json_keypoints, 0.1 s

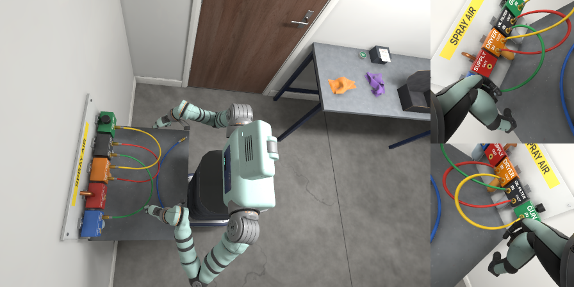R 368 -266 150, 10 -12 -99, 95 32 5, 20, tips 14 17 90, 14 62 91, 6 36 62. L 378 163 161, 11 11 -99, -94 34 -6, 20, tips 14 -17 90, 14 -62 92, 6 -37 62. Base. Camera 335 251 1391, -18 -33 -93, -98 1 19
{"right": {"points": [356.7, -251.4, 268.8, 349.7, -272.5, 149.2, 387.3, -260.0, 151.4], "thumb": [13.8, 16.8, 90.2], "index": [13.9, 62.1, 91.2], "middle": [5.6, 36.2, 61.9]}, "left": {"points": [365.4, 149.3, 279.1, 359.3, 169.7, 159.3, 396.9, 156.3, 161.8], "thumb": [13.8, -16.6, 90.0], "index": [13.7, -61.5, 91.6], "middle": [5.6, -36.8, 62.4]}, "base": [0.0, 0.0, 0.000]}

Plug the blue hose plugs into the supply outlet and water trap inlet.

{"right": {"points": [357.4, -262.3, 248.2, 345.3, -282.2, 128.8, 385.0, -278.8, 130.8], "thumb": [14.4, 16.7, 90.2], "index": [14.4, 62.3, 91.2], "middle": [4.7, 36.3, 61.7]}, "left": {"points": [362.9, 192.4, 263.4, 350.6, 211.6, 143.9, 390.6, 207.6, 145.9], "thumb": [13.9, -16.5, 90.0], "index": [13.2, -61.8, 91.3], "middle": [4.7, -36.1, 61.6]}}
